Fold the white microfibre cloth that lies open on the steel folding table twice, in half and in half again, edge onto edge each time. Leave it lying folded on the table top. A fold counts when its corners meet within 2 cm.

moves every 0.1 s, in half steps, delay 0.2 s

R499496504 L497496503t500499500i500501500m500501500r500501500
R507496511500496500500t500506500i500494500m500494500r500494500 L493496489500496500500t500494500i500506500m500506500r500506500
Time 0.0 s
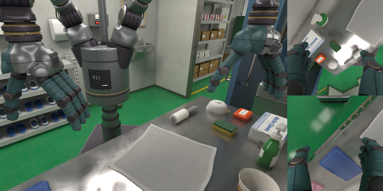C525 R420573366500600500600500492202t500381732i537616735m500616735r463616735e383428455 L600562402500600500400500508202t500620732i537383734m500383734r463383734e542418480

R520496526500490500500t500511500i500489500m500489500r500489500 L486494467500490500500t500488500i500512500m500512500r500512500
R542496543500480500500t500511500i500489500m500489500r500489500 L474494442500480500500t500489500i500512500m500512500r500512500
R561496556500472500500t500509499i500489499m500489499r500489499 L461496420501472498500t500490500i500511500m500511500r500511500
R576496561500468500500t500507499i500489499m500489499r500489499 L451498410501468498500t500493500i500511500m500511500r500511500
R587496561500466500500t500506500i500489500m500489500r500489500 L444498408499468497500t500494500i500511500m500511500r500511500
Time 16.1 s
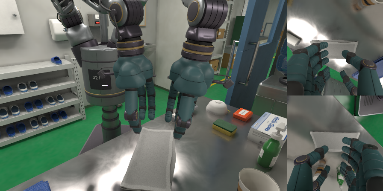C525 R496583376510599498519500598054t500458732i537540735m500540734r463540734e407453444 L531583369490599502480500402054t500542732i537460735m500460735r463460735e518429454

R490576503500502500500 L464574511498502499500
R491588501 L463586508
R494590504 L469588508e496556463
R494582504 L480580508e501556467
R497562503 L491560507498502499500e503548473
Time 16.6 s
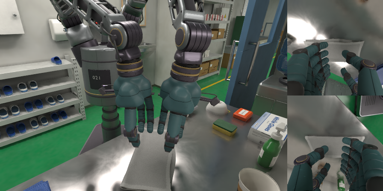C525 R495603376510600499520499598054t500458732i537540735m500540734r463540734e410465441 L523603370490599502479500402054t500542732i537460735m500460735r463460735e516438447

R497540501 L496538505e505538480
R497516503 L499516504e504524489
Le503514492
R499496504
hold
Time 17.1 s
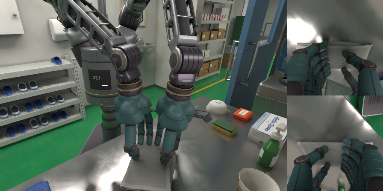C525 R494614376510599498520500598054t500458732i537540735m500540734r463540734e411471440 L522614371490599502478500402054t500542732i537460735m500460735r463460735e516444444

R499498502500502500500
hold
R497498503 L497496501
R497502503 L497500501
R499504504 L497504501
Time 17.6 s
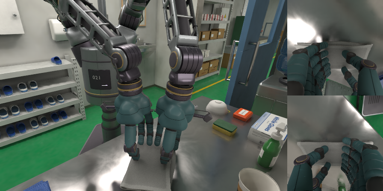C525 R495614376510599498521500598054t500458732i537540735m500540734r463540734e411471440 L522614371490599502479500402054t500542732i537460735m500460735r463460735e516444444

R499504502 L497504501
R499504502 L497504503
R499504502 L497504503
R499506502 L497504503
R499506502 L497504503i500499500
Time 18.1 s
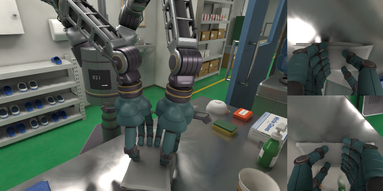C525 R495616376510599498521500598054t500458732i537540735m500540734r463540734e412473439 L522616371490599502479500402054t500542732i537461735m500460735r463460735e516446443

Rt500499500m500500501
hold
hold
L497502503502500501500
L497504503
Rt500504500i500496500m500495500r500496500 L497504503502500501500t500496500i500504500m500505500r500505499
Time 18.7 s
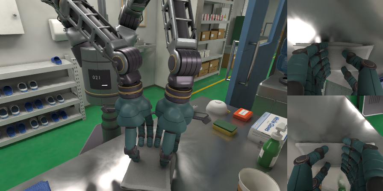C525 R495617376510600498521500598053t500458732i537540734m500540735r463540734e412473439 L522616371490600502479500402054t500542732i537461734m500460734r463460735e516446443

L499504504502500501500
Rt500504500i500496500r500496500 Lt500496500r500505500
Ri500499500m500499500r500499500 Li500500501m500501500r500501500
Rt500508498i500496499m500496499r500497499 Lt500492498i500503499m500503499r500503499
Rt500513497i500493499m500493499r500494499 L499506504t500487496i500506498m500507498r500506498
Rt500514496i500493498m500493498r500493498 Lt500486496i500507498m500507498r500507498
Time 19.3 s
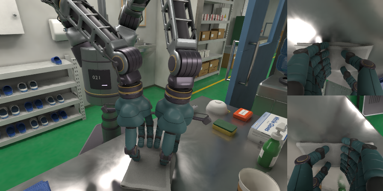C525 R495617376510599498521500598045t500462731i537537734m500535734r463536734e412473439 L522616370490599503479501402046t500539731i537464734m500464734r463465734e515447442

R497504503t500511497i500494499m500494499r500493499 Li500506499m500506499r500506499
Rt500508498i500494499m500495499r500494499 Lt500493499m500505500r500505500
Ri500495500m500495500 Li500504501m500504500r500504500
R497504501t500504500i500495500m500496500r500496500 L499502504t500496500i500504501m500504500r500504500
Rt500504500i500496500m500496500r500496500 L499504504t500496500i500504501m500504500r500504500
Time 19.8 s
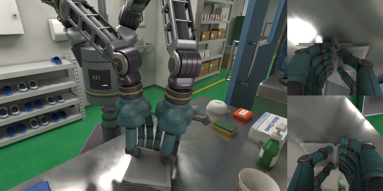C525 R495617376510599498521500598023t500476728i537529732m500527732r463527732e412473439 L522617371490599503479501402024t500525728i537472732m500472732r463473732e515447442

Ri500496500m500497500 Lt500496500i500504500m500504500r500504500
R497504501t500504499i500496500m500496500r500497499 Lt500496500m500504500r500504500
Rr500497500 Lt500496499i500503500m500504499r500504499
R497504501t500504500i500497501m500497501r500497500 Lt500496500i500503501m500504500
Rr500497500 L499504504t500496500i500503501m500504500r500503500
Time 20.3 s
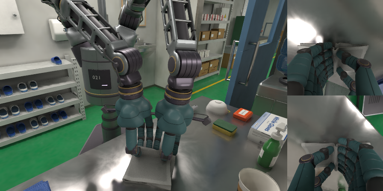C525 R495617376510600498521500598012t500481727i537522732m500522732r463522732e413474439 L522617371491599504479501402014t500519727i537477732m500477732r463478733e515447442

R497506501t500504500i500497500m500497500 Lt500496500m500504500r500503500
Rt500505499i500497500m500496500r500497500 Lt500496499i500502500m500504500r500503500
Ri500497500m500495500r500497500 Lt500496499i500503500m500505500r500504500
Ri500497500r500497500 Lt500496499m500505499
Rt500505498m500495499 Lt500496499m500505499r500503500
Ri500498500m500494499r500497500 Lt500495499i500502500m500505499r500503499
R497500503t500504499i500499500m500495499r500498500 L499500502t500497500i500501501r500502500
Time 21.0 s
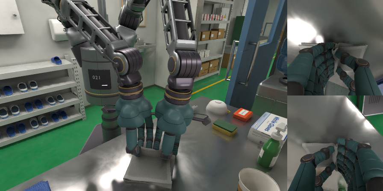C525 R495617376510599498521500598008t500483728i537517732m500519733r463517732e413474439 L522617371491599504479501402005t500515728i537484731m500481733r463484733e515447442

R497490503t500503500i500500501m500496500r500499500 L499488504t500498500i500500501m500504500r500501500
R496472499t500502500i500501501 L497470501t500499500
R497446497 L496448499
R495420490496500501500 L496422488496500501500
R494398476487500502500t500500501i500501501m500497500r500501501 L494398475489500502500t500499500
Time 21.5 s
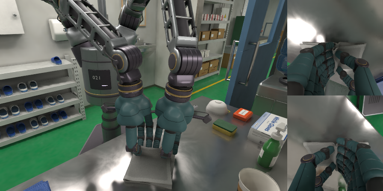C525 R495612375510599498521500598008t500483729i537517733m500519734r463516733e411470440 L522611370490599503479501402004t500515729i537484732m500482734r463485733e515443444

R490388456480500503500t500499501i500502501m500498500r500502501 L490388456482500504500
R487390436475500506500t500499501 L489392437475500504500e518456538
R486406421472500507500t500501500i500500501m500497499r500500501 L484408420473500505500i500500501
R484424407470500506500t500502499i500499500r500499500 L482424407470500506500
R484446403473500505500t500503499m500496499 L482444400472500507500r500500501
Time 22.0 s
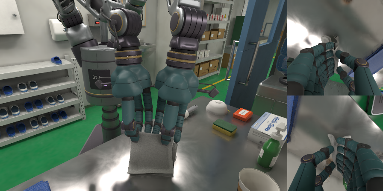C525 R493587363508598481521517596010t500481730i537518734m500519734r463518733e410453445 L519586358488598487479484404005t500516729i537484732m500483734r463485733e516429453

R480468402475500504500t500504498i500498499r500498499 L482468402476500506500i500501500
R482488413482500504500t500505498i500498499m500496499 L482488413482500504500
R486504433 L485504435r500501500
R492514468494500500500 L490514469
R499522508t500504499r500499500 L497522508496500501500
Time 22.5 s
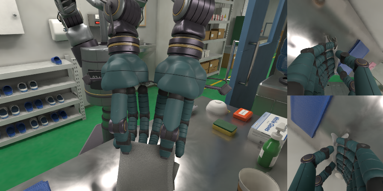C525 R488577335503593463519536591008t500482730i537516733m500518734r463516733e415456445 L515577330484593468480466408004t500516729i537485733m500483734r463485733e517433451

R508524543494500500500 L506526543
R513526564 L511526565494500500500m500503500
R512526579496500501500i500499500m500496499r500499500 L513526577
R511526587t500504498 L514524586497500501500e546486531
R514524592499500502500 L514524592499500502500t500497500i500501500m500503499r500501500
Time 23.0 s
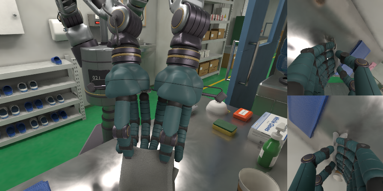C525 R490585345504591459520539590008t500482730i537516733m500518734r463515733e418450449 L517585340484592465480462410004t500516729i537485733m500483734r463486733e522430455

R516526597499500502500 L516526597499500502500
R516534599t500504499 L514532598
R514540596499500502500 L515540595499500502500t500497499i500501500m500504499r500501500
R514548592 L515548590t500497499
R514556586501500503500t500505498m500495499r500499500 L514556586i500501500r500501500
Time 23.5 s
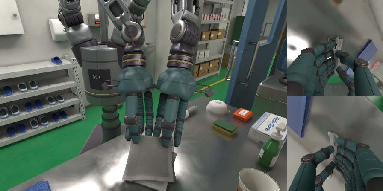C525 R494593368504590457520541589008t500482730i537515733m500518734r463515733e426440457 L521592363484591463480460411004t500515730i537486733m500483734r463487733e532425465

R512558579501500503500e559522525 L513558577501502503500r500501500
R511558572i500499500e559526525 L511556570t500496499
R507550564e553524523 L509546563i500501500
R506534553499500502500e543518522 L506534553500500500500r500501500
R503518539t500503499i500501500m500496498r500501500e526514511 L503518539t500498499i500499500m500504499r500499500
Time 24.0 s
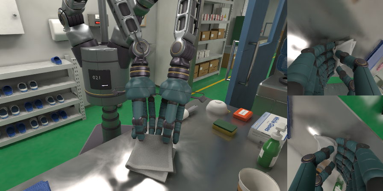C525 R499610390503590456520542588008t500482730i537515733m500518735r463514733e447440471 L525610385483591462480459411003t500515730i537487733m500483735r463488733e549433472

R500502519t500497500i500506501m500501499r500506501e504508499 L500502519t500505500i500494500m500498499r500494500
Rt500490501i500511501m500507499r500511501e491506488 Lt500513501i500488501m500492500r500487501
R496494501t500488501i500512501m500508500r500512501 Lt500514502i500487502m500490500r500486501
Rt500488502i500508501m500508501 Lt500512501m500491500
R499496504t500494501m500504501 L499496502t500506501
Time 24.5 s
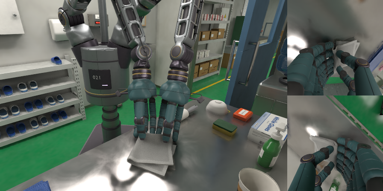C525 R499613395502590456519543588020t500475731i537523734m500524734r463523734e451441474 L526612390483591462480459411019t500524731i537477734m500477734r463477734e553434474

Rt500498500 Lm500498500
Li500499500
Ri500501500m500501500r500501500 Lt500501500i500499500m500499500r500499500
R498488506t500494500i500507500m500506500r500506500 L498486506t500507500i500493500m500494500r500493500
R499474510t500499500i500501500m500501500r500501500 L500472511t500501500i500499500m500499500r500499500
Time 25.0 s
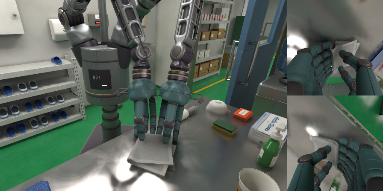C525 R499613395502590456519542588029t500470732i537527735m500527735r463527734e451441473 L526612390483591462480459411029t500530732i537473735m500472734r463473734e552434474

R496448511505500498500t500494500i500506500m500505500r500505500 L504448512504500499500t500506500i500495500m500495500r500495500
R490426509511500498500t500499500i500501500m500501500r500501500 L507428509513500498500t500501500i500499500m500499500r500499500
R482418498518500496500t500493500i500507500m500507500r500507500e389468443 L508420494518500496500t500507500i500493500m500493500r500493500e421438489
R476424489523500495500t500489500i500510500m500511500r500511500e389480443 L509422482523500495500t500511500i500489500m500489500r500489500e420452480
R476428485525500496500t500495500i500503500m500503500r500503500e397490449 L516426478525500494500t500505500i500497500m500497500r500497500e421466472
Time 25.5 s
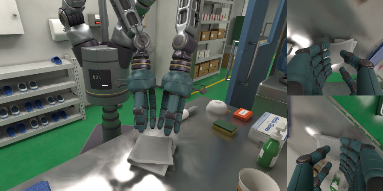C525 R499601398504592461520538590038t500466732i537532735m500532735r463532735e442434472 L527600392483593467480464409039t500535732i537468735m500468734r463467735e546425477

R471426475529500496500t500497500i500503500m500503500r500502500e403500451 L520424467528500493500t500503500i500497500m500498500r500498500
R465420466534500493500t500494500i500505500m500505500r500505500e395516443 L522420457532500492500t500505500i500495500m500495500r500495500
R465430462534500493500t500489500i500512500m500512500r500512500 L517430451532502492500t500511500i500488500m500488500r500488500
R467452463532500492500t500484500i500516500m500516500r500517500 L510450453531502492500t500516500i500484500m500483500r500483500
R479474475524502494500t500482500i500518500m500518500r500518500 L506474470520500492500t500519500i500482500m500482500r500482500
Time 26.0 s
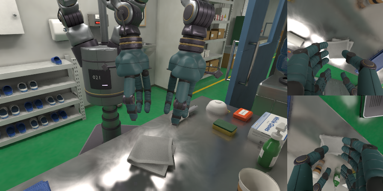C525 R490579391508599488520511597061t500454732i537543735m500543735r463543735e410430457 L533579383487599494479492403061t500546732i537456735m500457735r463456735e525417469

Rt500481500i500519500m500518500r500518500 L501490490508500494500t500519500i500482500m500482500r500482500
Rt500483500i500516500m500516500r500516500 L501494504t500517500i500484500m500484500r500484500
R498494506 L498494506
R497496503 L497494503
hold
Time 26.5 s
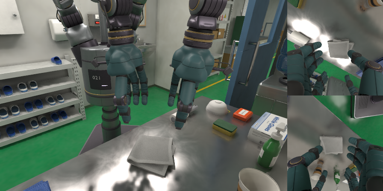C525 R488576388510599498521500598109t500430732i537568735m500568735r463568735e403435452 L534576380490599504478502402110t500570732i537432735m500432735r463432735e520421462

Ri500501500 L498498499
R500500500
hold
L497496501
L497496501
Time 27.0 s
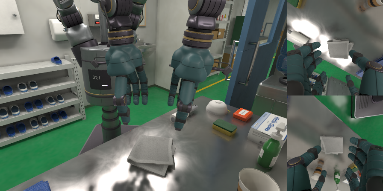C525 R488577388510599498521500598113t500428732i537569735m500569735r463569735e403436452 L534576379491599504479502402113t500572732i537431735m500430735r463430735e520421462

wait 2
Lt500507501i500487501m500494501r500487501
Lt500519504i500457498m500479503r500465499
Lt500537502i500442493m500467502r500434489
Lt500537500i500432479m500467500r500426477
Lt500528497i500450478m500472497r500442473
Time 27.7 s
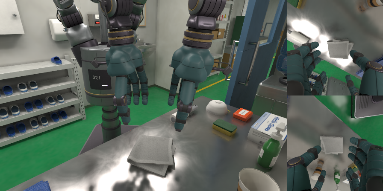C525 R488577388510599498521500598113t500428732i537569735m500569735r463570735e403436452 L534576379490599504479502402127t500579734i537416737m500423736r463417736e520421462

Lt500515497i500467480m500484497r500470480
Li500482487r500488490
Lt500505498
Rt500502500i500498500m500498500r500498500 Lt500497499m500502500
R488496504500502500500t500508500i500492500m500493500r500492500 L494496500500510500500t500490499m500508500
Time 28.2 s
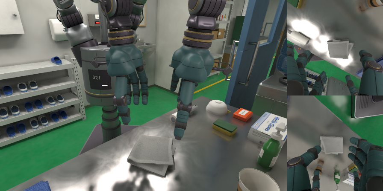C525 R488577388510599498521500598113t500428732i537569735m500569735r463570735e403436452 L534576379491599504479502402202t500617733i537338709m500384735r463337707e520421462

R476496508499506502500t500512500i500488500m500489500r500488500 L489496494498524499500t500488500m500512500
R464496513499512502500t500512500i500488500m500488500r500488500 L483496490499540497500t500490500m500511500
R456496516501516503500t500512500i500488500m500488500r500488500 L479496486499550497500t500492500m500511500
R449496518503518503500t500512500i500488500m500488500r500488500 L475494481497554497500t500494500m500511500
R449496518503518503500t500512500i500488500m500487500r500488500 L476496479497556497500t500495500m500511500
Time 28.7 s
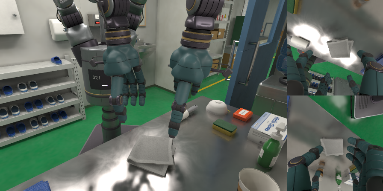C525 R483577389509600497528501596091t500439732i537558735m500558735r463558735e400431454 L532576377492600505457502410180t500605732i537336707m500397735r463336706e520422460

R451496519501516504500t500512500i500487500m500487500r500488500 L473496480496556499500t500494500m500511500
R452496521502516505500t500512500i500489500m500489500r500489500 L475496480496556499500t500493500m500511500e505520485
R455494524503518503500t500507499i500496499m500496499r500497499 L476496479496554499500t500492499m500511499
R454496522503518503500t500502500i500498500m500497500r500499500 L474496478496554499500t500492499m500511500
R453498524502518505500t500502500i500499500m500498500r500499500 L469496478496556501500t500492499m500512500
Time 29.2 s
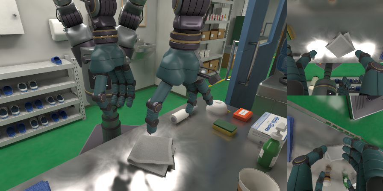C525 R471577394506600497542500591059t500454732i537541735m500542735r463542735e396426457 L526576371497600506418501442157t500597733i537336707m500412735r463336706e519425458

R453496524502518505500t500510498i500494499m500493499r500494499 L468496476496556501500t500492500m500513501
R457494525503516503500t500502500i500498500m500499500r500499500 L470500477496554501500t500491500m500512500
R457494525505516504500t500504499i500498500m500498499r500498500 L469504474496554501500t500491500m500512500
R459494526505518504500t500497501i500501501m500502500 L469516474496554501500t500490500m500512500
R461492526503518503500i500501500 L467530473495554502500t500490500m500512500
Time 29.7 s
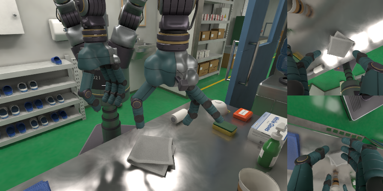C525 R457577400503600497558500581046t500462731i537537734m500536734r463538734e391418463 L518576363501600503400501499124t500584732i537336707m500432735r463336706e518429454

R463488525502516505500 L468548476495550502500t500490500m500512500e513550471
R469486523502512505500 L473564482495544502500t500490500m500512500
R483484513503508503500 L483562490497526501500t500490500m500512500
R494488506 L494548498t500488500m500512500
L497524501t500488500m500513500
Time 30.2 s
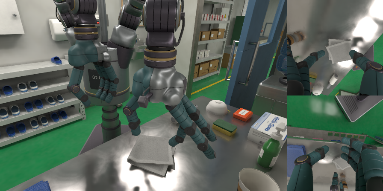C525 R448575406501600499569501572049t500460732i537538734m500537734r463537734e389413467 L511587357500600501410500544096t500572732i537336707m500448735r463336706e520438449

R499494504 Lt500488500m500513500
L499494504t500488500m500506500
Lt500488500m500505500
Lt500488500
Lt500488500
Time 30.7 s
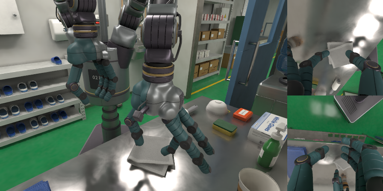C525 R448574407500600500570500571049t500460732i537538734m500537734r463537734e389413467 L510594356500600501411500546060t500554732i537336707m500466735r463336706e520442446

R497496501 Lt500488500
R497494501 Lt500498499m500503499
Lt500493498i500504504m500514496r500505505
R499496504 Lt500496500i500500499m500499500r500501500
Li500499499m500496501r500499499
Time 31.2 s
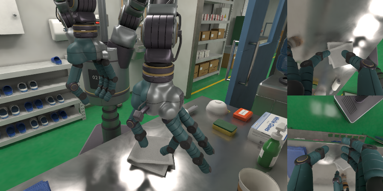C525 R448573407500600500570500571049t500460732i537538734m500537734r463537734e388413467 L510595356500600500411500546044t500540732i537336707m500468735r463336706e520442446

Lt500497501
L499508502t500499501m500496501
L499532502m500498500
L501554503
L504568501
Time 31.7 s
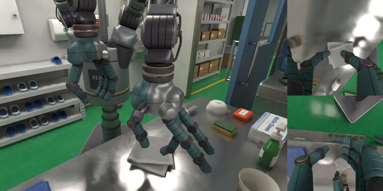C525 R448573407500600500570500571049t500460732i537538734m500537734r463537734e389413467 L510596356500600500411500546040t500536732i537335706m500468735r463335706e520444445

L504564501
L501546503
L501524504
L499506504
hold
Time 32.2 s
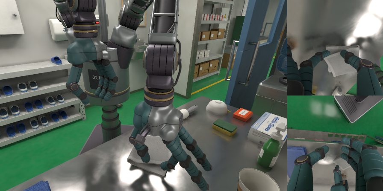C525 R448573407500600500570500571049t500460732i537538734m500537734r463537734e389413467 L511613356500600501411499546041t500536732i537335706m500467735r463335706e519454440

L499496502t500500499
hold
hold
hold
hold
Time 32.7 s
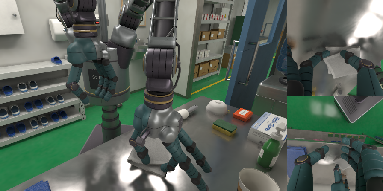C525 R448573407500600500570500571049t500460732i537538734m500537734r463537734e389413467 L511614356500600500411500546041t500536732i537335706m500467735r463335706e519454440

L499500502
L499504502
L497504503t500500501
L497502503
L499502502
L499502502
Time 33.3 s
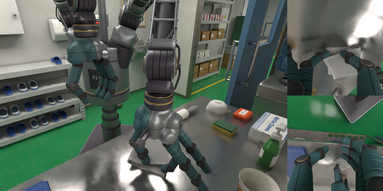C525 R448573407500600500570500571049t500460732i537538734m500537734r463537734e389413467 L511615356500600501411500546041t500536732i537335706m500467735r463335706e519455440

hold
hold
L497500503498500499500t500499500
L497502503t500495498i500503503m500507498r500503503
Lt500490497i500509508m500515496r500510508
Lt500486496i500510508m500520494r500510508
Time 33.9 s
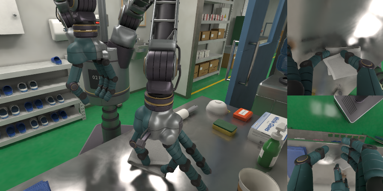C525 R448573407500600500570500571049t500460732i537538734m500537734r463537734e389413467 L511615356500600500411500546040t500536732i537335706m500467734r463335706e520455440

Lt500488497i500511509r500510508
L499500502i500510508r500510507
L499500502t500497500i500510507m500500501r500510507
L499502502t500500502i500511507m500497503r500511507
Lt500502502i500508505m500495503r500511507
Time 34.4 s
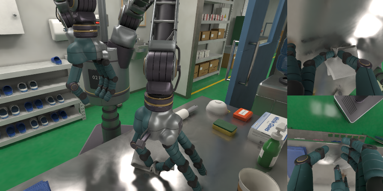C525 R448573407500600500570500571049t500460732i537538734m500537734r463537734e389413467 L511616356500600500411500546009t500523728i537349718m500485729r463350718e520455440

Lt500502502i500508505m500496502r500511506
Li500505503m500496502
Li500500499r500498499
L497504503t500502501i500495497m500497501r500493496
Lt500503502i500487491m500497501r500485491
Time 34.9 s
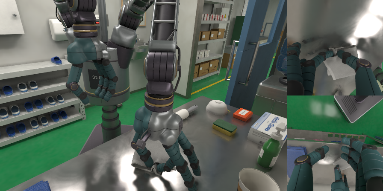C525 R448573407500600500570500571049t500460732i537538734m500537734r463537734e389413467 L512616356500600500411500546015t500523730i537362726m500480733r463365727e520455440

L497502503t500504502i500476482r500475482
Lt500500501i500482487m500504499r500481486
Lt500495499i500497498m500512496r500498498
Lt500491497i500510508m500518494r500510508
Lt500491497i500510508r500510508
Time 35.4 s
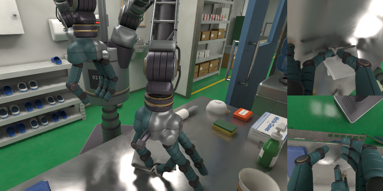C525 R448573407500600500570500571049t500460732i537538734m500537734r463537734e389413467 L511616356500600500411500546015t500523730i537339710m500480733r463340710e520455440

Lt500492498i500510507m500512496r500510507
Li500511507r500511507
Lt500492498i500511507r500511507
Li500511507m500512495r500511506
Lt500491497i500511506r500511506
